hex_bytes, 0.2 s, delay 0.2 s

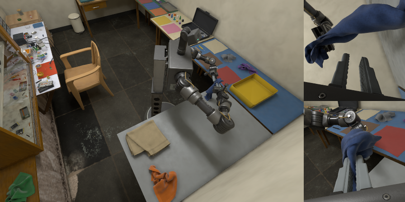R 618 1027 889, 16 29 94, 99 0 -17, 7. L 662 1140 1031, -17 -5 -98, 54 83 -14, 19. Base. Camera 2038, 1 83 56, 100 -1 0

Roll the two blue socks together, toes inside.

8EA8107B27FF8347FDF347F57FB80581480C93DD39800800800
